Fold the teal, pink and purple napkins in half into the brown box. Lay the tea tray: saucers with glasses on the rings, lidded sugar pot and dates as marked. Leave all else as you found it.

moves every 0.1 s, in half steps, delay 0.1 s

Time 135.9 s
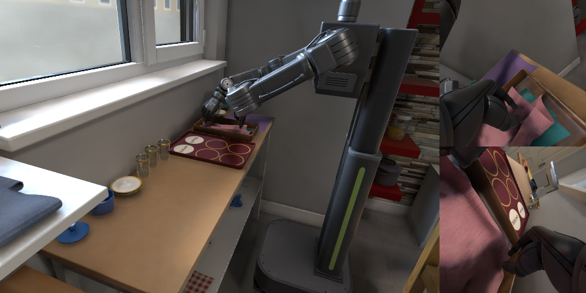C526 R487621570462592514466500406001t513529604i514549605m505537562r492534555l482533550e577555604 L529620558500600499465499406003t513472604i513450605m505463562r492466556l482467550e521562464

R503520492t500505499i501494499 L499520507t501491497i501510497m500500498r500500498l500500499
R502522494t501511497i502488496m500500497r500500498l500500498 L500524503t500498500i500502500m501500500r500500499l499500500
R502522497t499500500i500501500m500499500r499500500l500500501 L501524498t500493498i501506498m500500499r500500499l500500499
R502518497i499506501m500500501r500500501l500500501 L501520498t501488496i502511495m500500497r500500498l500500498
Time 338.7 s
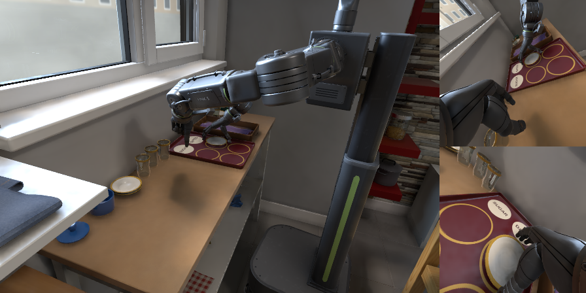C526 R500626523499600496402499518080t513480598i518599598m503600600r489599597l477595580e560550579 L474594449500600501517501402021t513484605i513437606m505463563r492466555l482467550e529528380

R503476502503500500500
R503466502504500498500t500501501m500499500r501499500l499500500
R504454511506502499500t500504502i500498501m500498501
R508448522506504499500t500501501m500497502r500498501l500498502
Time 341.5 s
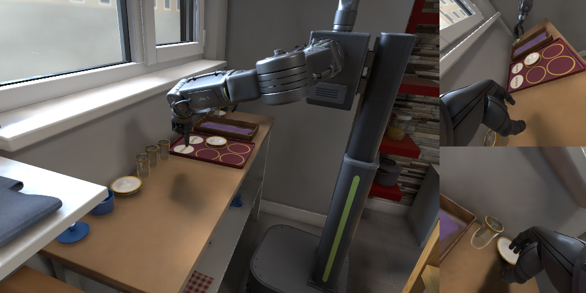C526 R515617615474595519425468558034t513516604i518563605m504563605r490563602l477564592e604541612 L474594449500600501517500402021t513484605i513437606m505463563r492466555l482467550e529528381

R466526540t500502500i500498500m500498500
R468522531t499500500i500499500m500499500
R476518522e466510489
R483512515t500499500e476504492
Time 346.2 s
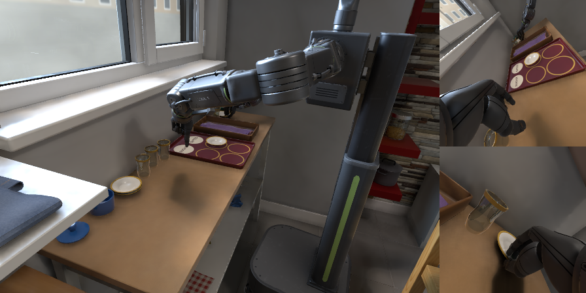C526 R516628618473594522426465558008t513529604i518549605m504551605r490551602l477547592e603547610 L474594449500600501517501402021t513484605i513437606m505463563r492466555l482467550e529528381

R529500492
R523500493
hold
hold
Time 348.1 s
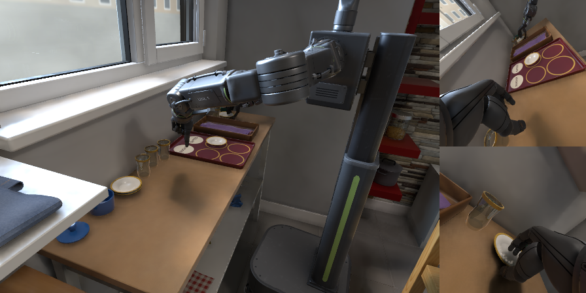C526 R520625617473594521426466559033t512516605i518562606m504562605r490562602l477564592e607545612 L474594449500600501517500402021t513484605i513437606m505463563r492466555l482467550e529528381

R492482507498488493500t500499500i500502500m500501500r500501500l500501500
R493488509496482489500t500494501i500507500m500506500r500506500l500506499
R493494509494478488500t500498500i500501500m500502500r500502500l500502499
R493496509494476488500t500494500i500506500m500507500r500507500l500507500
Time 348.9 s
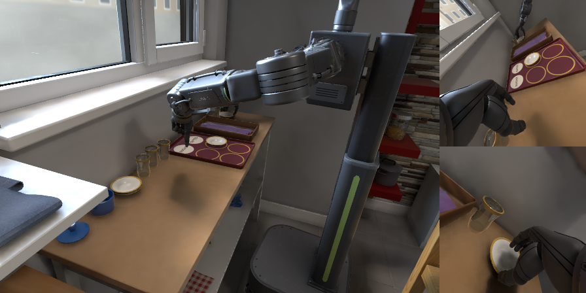C526 R517623620482598511412479543052t512507605i518572606m504572606r490572602l477574592e604538613 L474594449500600501517500402021t513484605i513437606m505463563r492466555l482467550e529528381

R491498508494474485500t500496500i500503500m500503500r500503500l500502499
R490498510494474485500t500492500i500508500m500508500r500508500l500506498e464470495
R491498508494474485500t500496500i500504500m500504500r500504500l500502499e458472492
R489500507494474485500t500492500i500508500m500509500r500508500l500506497
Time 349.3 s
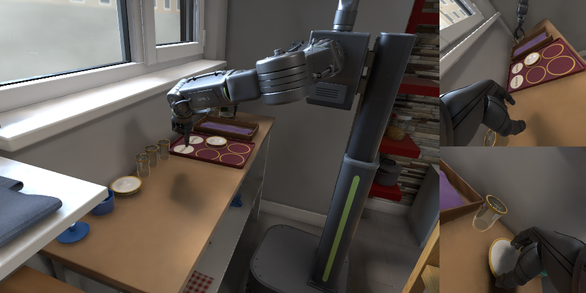C526 R516623621489599505406488531067t512499605i518579606m504579606r490580602l477579590e599534612 L474594449500600501517500402021t513484605i513437606m505463563r492466555l482467550e529528381

R489498507494474488500t501489498i500511498m500512499r500511499l500509496
R491496508497482490500t501487496i500513496m500514497r500514497l500511494
Ri500509496l500508495e476486492 Le497502500
R499496504500496497500t500495497l500505497e498504499
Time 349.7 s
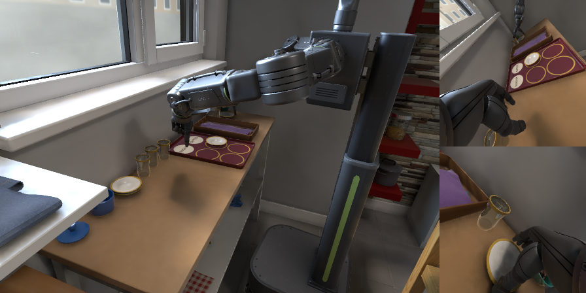C526 R514623622494600502402493521080t513488603i518590604m503592604r490592601l477589585e592528610 L474594449500600501517500402021t513484605i513437606m505463563r492466555l482467550e529528380

Ri500503498e515516504
Ri500503498e521526506
R504500498e532534507
Re535542507
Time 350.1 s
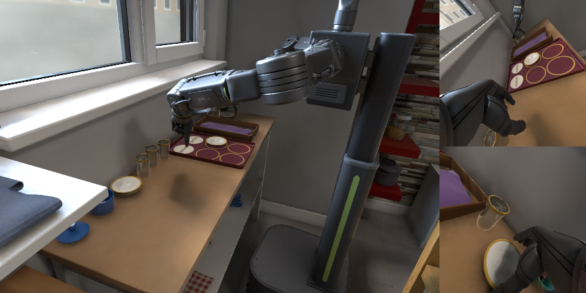C526 R514623622495600502402494520080t513485600i518591603m503595603r490595600l477592583e595532611 L474594449500600501517501402021t513484605i513437606m505463563r492466555l482467550e529528380

Re536546505
Re540554504
Re540558501
Re538562497
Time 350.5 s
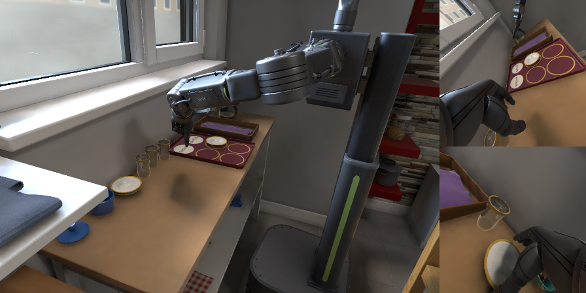C526 R514623622495600502402494520080t513485600i518591603m503595603r490595600l477592583e601539612 L474594449500600501517500402021t513484605i513437606m505463563r492466555l482467550e529528380

R503498502498498499500t500496498i500510494m500504497r500504498l500504497e528554494
R499500504498490496500
R497500508496484492500i500508495m500503498r500503498
R492502507496482492500t500497498i500504496m500503498r500503498l500503498
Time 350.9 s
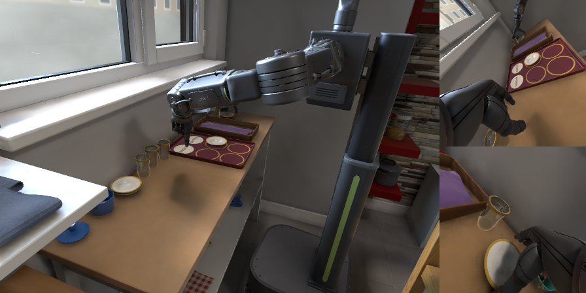C526 R514623622497600501401497516080t513481599i518597601m503598600r489598598l477596580e604546611 L474594449500600501517501402021t513484605i513437606m505463563r492466555l482467550e529528381

R494502505496484492500i500503497m500502499
R496502502t500498499i500501498
R500502500
hold
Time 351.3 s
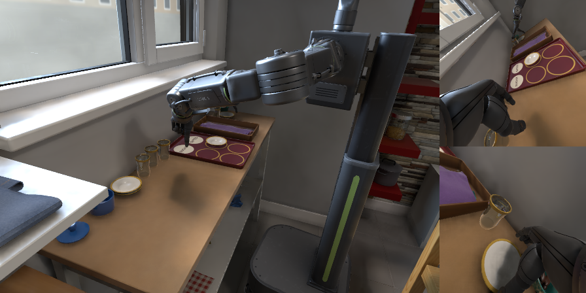C526 R513624623500600499400500510080t513479597i518600598m503600599r489601596l477596579e602546610 L474594449500600501517500402021t513484605i513437606m505463563r492466555l482467550e529528381

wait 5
R501498498
hold
hold
R501502498
R501506498
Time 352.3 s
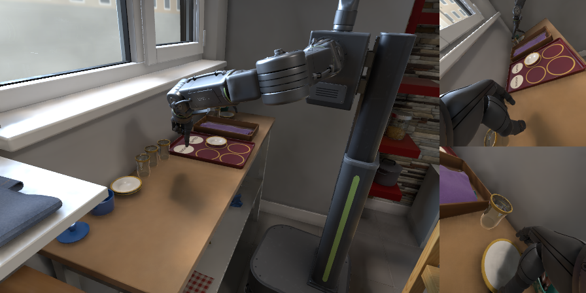C526 R513624623500600499400500509080t513479597i518600598m503600599r489601596l477596579e601546610 L474594449500600501517500402021t513484605i513437606m505463563r492466555l482467550e529528381

R501510498502500501500
R501512498
R501514498
R501516498
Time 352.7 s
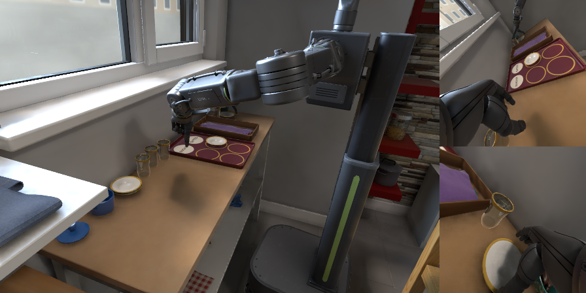C526 R513625623500600499400500509080t513479597i518600598m503600599r489601596l477596579e601547610 L474594449500600501517500402021t513484605i513437606m505463563r492466555l482467550e529528381

R502514501
R502510501
hold
hold
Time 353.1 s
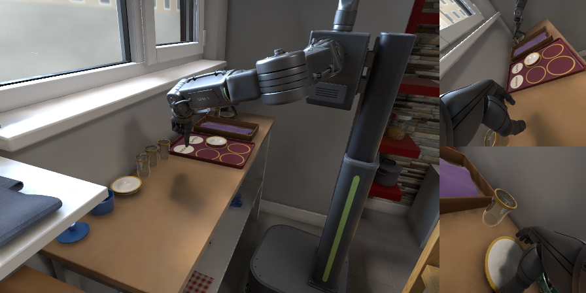C526 R513628623500600500400500509080t513479597i518600598m503600599r489601596l477596579e600549609 L474594449500600501517500402021t513484605i513437606m505463563r492466555l482467550e529528381

hold
R501500498
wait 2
Rt500504502i500498501m500498501r500496502l500498502
Rm500499500
Rt500501500i500498501m500498501
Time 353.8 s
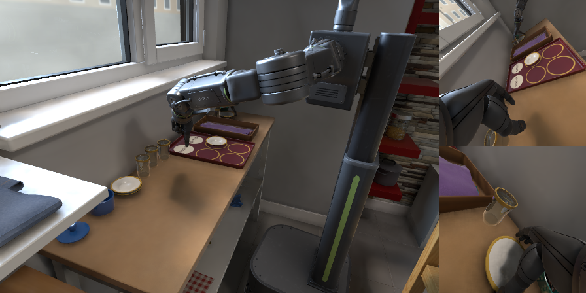C526 R512628623500600500400500509080t513482599i518598599m503599600r489598598l477595581e600549609 L474594449500600501517500402021t513484605i513437606m505463563r492466555l482467550e529528381

Rt500501500i501500500m500500501
Rt500503502i500498501m500499501
Rt500499500i500499501m500498501
Rt500500501i499500500m500499500
Rt500505502i500498501m500498501
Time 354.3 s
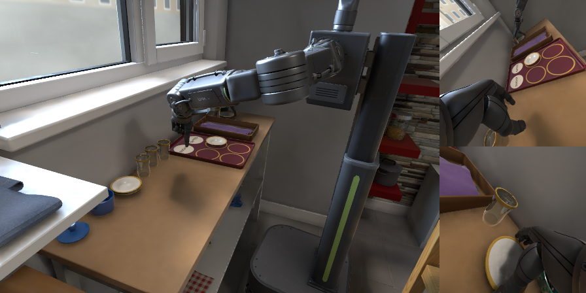C526 R512628623500600500400500509080t513482599i518597600m503597601r489597598l477594581e600549609 L474594449500600501517500402021t513484605i513437606m505463563r492466555l482467550e529528381

Rt500504502i500496503m500496503r500496503l500496503
Rm500496503
Rt500498499i500499501m500501500r500496502l500496503
Rt500505501i500496501m500498500r500499500l500499501
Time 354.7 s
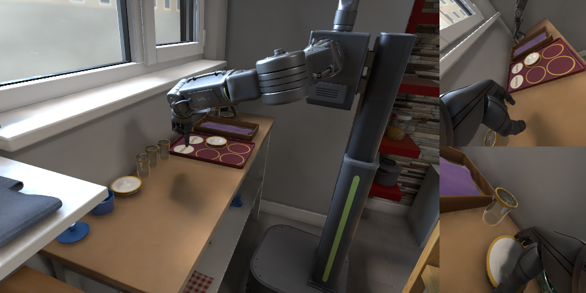C526 R512628623500600500400500509080t513485601i518594602m503595603r490593601l477590584e600549609 L474594449500600501517500402021t513484605i513437606m505463563r492466555l482467550e529528381

Rt500510503i500494502m500496501r500496501l500497502
Rt500500501i500497502m500497502r500498501
Rt500496499i500501500m500496502r500497501
Rt500501500i500499500m500501500r500497501l500498501
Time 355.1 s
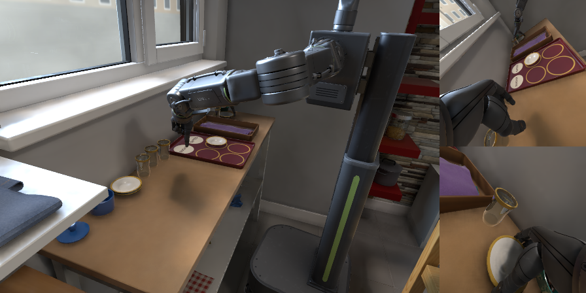C526 R512628623500600500400500509080t513486602i518593603m503590605r490590602l477588586e600549609 L474594449500600501517501402021t513484605i513437606m505463563r492466555l482467550e529528381

R503500500t500507501i500496501m500500499
Rt500512503i500494502m500499500
Ri500494502m500498500r500498500
Ri499492502r500497501
Rm500498500l500499501
Rt500510502i499493502
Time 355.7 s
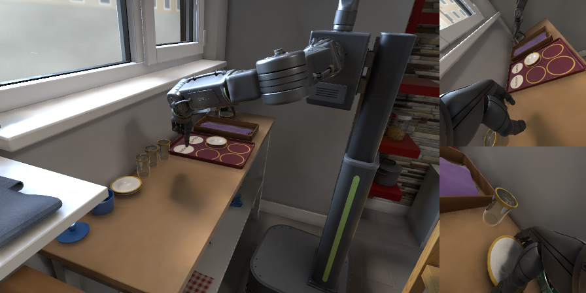C526 R512628623500600500400500509080t513489602i518591603m503590604r489588602l477586587e600549609 L474594449500600501517500402021t513484605i513437606m505463563r492466555l482467550e529528381

hold
Rr501498500
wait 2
R503496500502500501500
R504492498t498508502i499492503m500498501r501496501
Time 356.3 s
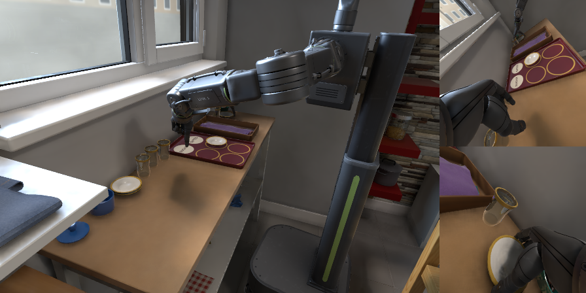C526 R512628623500600500400500509080t513490603i518592603m503590604r489589602l477585587e600549609 L474594449500600501517500402021t513484605i513437606m505463563r492466555l482467550e529528381

R506484499
R507478498
R511470493
R515464487t500511503i499495502r501498500
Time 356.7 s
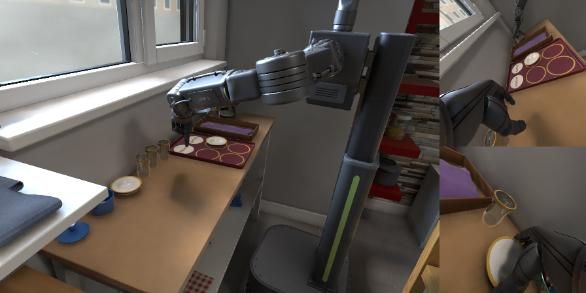C526 R513625623500600500400500509080t512488602i518590603m503589605r489587602l477585587e602547610 L474594449500600501517500402021t513484605i513437606m505463563r492466555l482467550e529528380

R525458474500498500500
R535456461500496500500
R544454443500494500500e551468517
R550454430500492500500t501509502m501500500r500497501e555470515
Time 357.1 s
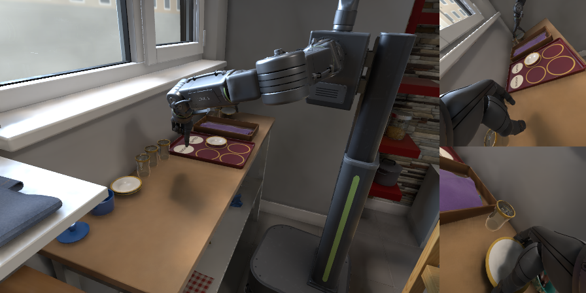C526 R517619618500600501400500508080t512488603i518591603m503589605r490588602l477585587e608543612 L474594449500600501517500402021t513484605i513437606m505463563r492466555l482467550e529528380

R549460417500490500500t501508502e554474512
R546466409500490500500t500507502
R535476400498488499500t499509502m500499500r501497501
R527486394498486499500
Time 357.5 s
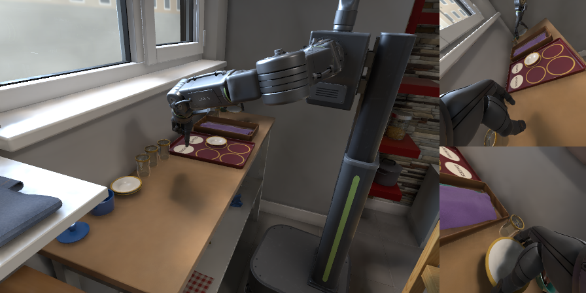C526 R525613603500600501400500502080t513488603i518591604m504590605r489588602l477585587e616540614 L474594449500600501517500402021t513484605i513437606m505463563r492466555l482467550e529528381

R519492391498484499500t499515504i499489503m500493501l500497502
R514496387498484499500
R510496386500484500500
R510498386500484500500t500516504r500499500l500501499
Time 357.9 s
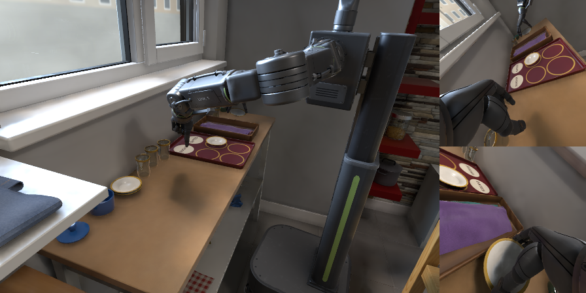C526 R527613586500600501400500493069t512500606i517581606m504584606r490585603l477582589e615542613 L474594449500600501517500402021t513484605i513437606m505463563r492466555l482467550e529528381

R510498386500484500500t501494499i501504499m500502500r499501499l500503498
R510498389497484500500e468518493
R508498418
R507500452499492502500l500501500
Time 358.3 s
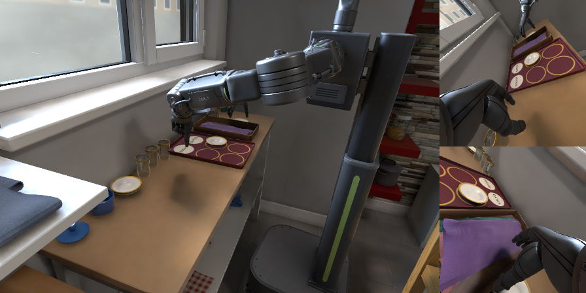C526 R527613571500600501401500487079t513494605i518585605m504586606r489586602l477585587e611545612 L474594449500600501517500402021t513484605i513437606m505463563r492466555l482467550e529528381

Rt500499500
R502500494500498500500
hold
R503498500
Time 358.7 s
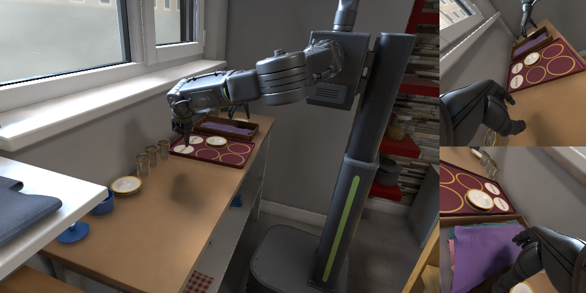C526 R528613569500600501401500485080t513493604i518586605m504586606r489586602l477586587e610545612 L474594449500600501517500402021t513484605i513437606m505463563r492466555l482467550e529528381

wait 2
R504500505500502500500t500499500i500501500m500501500r500501500l500501500
R503500512500504500500t500497499i500503499m500503500r500503500l500502499
R504500524500510500500i500503499m500504500r500504500
R506500538500514500500m500502499r500502500
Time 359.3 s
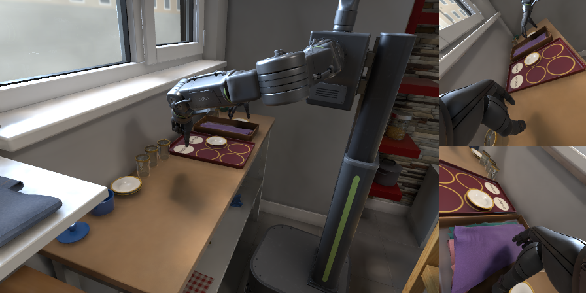C526 R528613570500600501401500487080t513491604i518587605m504589606r489589602l477587586e611545612 L474594449500600501517501402021t513484605i513437606m505463563r492466555l482467550e529528381

R509500550500520500500t500495498i500506497m500505498r500505498l500505496
R509502560500522500500t500499500i500502499m500501500r501500500l500501500
R510502566499524502500t500494497i500507496m500505497r501505498l500505496
R511502567499526502500t500498499i500505498m500502499r500501499l499503498
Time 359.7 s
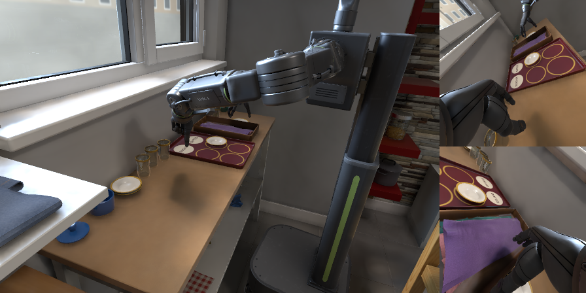C526 R529613577500600501400500496080t513488603i518587605m504592605r489592601l477589585e615544613 L474594449500600501517501402021t513484605i513437606m505463563r492466555l482467550e529528381

R510504566500526500500t500493496i500513493m500507496r500507496l500506495
R511506564500526500500t499497498i500504497m500501499r500501499l500501499
R507514559500524500500t500494497i500508495m500505497r500506496l500505496
R508522552500522500500t499494496i500510493m500506496r500506496l500505496
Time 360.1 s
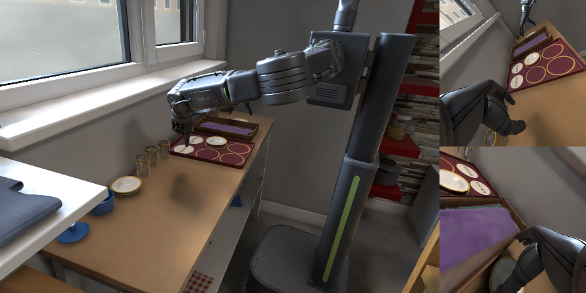C526 R530614587500600500400500510080t512483600i517593602m504596601r490596599l476593581e619544613 L474594449500600501517501402021t513484605i513437606m505463563r492466555l482467550e529528381

R506532541500518500500t500495497i500510494l500505496
R507538531500514500500t500501500i500503498m500499501r500499501l500499501
R505538519500510500500t501499499i500502497m500501499r500501499l500501499
R503536512r500501499
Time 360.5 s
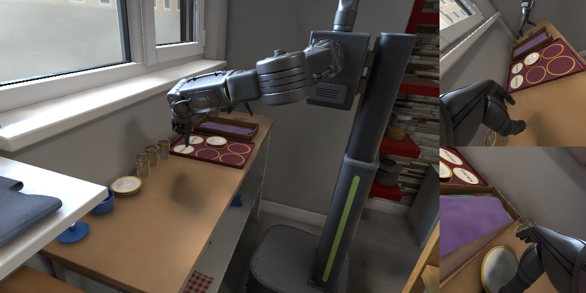C526 R531620594500600500402500520080t513479597i517599599m504600599r490601596l476597579e619546613 L474594449500600501517500402021t513484605i513437606m505463563r492466555l482467550e529528381

R502528507
R502520501
hold
hold
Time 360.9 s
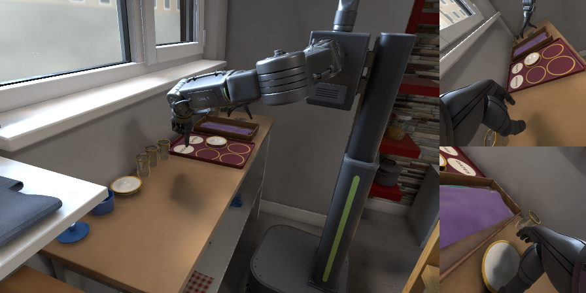C526 R531623595500600500402500521080t513477596i517602596m504602597r489602594l476598578e619548612 L474594449500600501517500402021t513484605i513437606m505463563r492466555l482467550e529528381

hold
R502500501
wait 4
R503502500
R503506500
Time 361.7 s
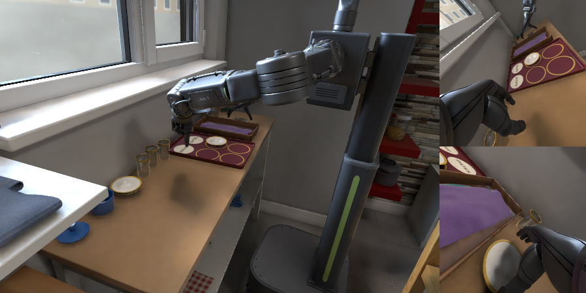C526 R531624595500600500402500521080t513477596i517602596m504602597r489603594l476598578e619548612 L474594449500600501517500402021t513484605i513437606m505463563r492466555l482467550e529528381

R503512500
R503516500502500501500e491504498
R503520500
R500520500
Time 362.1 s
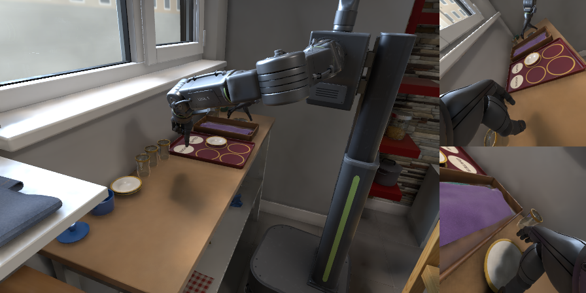C526 R531626595500600500402500521080t513477596i517602596m504602597r489603594l476598578e618548612 L474594449500600501517500402021t513484605i513437606m505463563r492466555l482467550e529528381

R501518498
R501514498
hold
hold
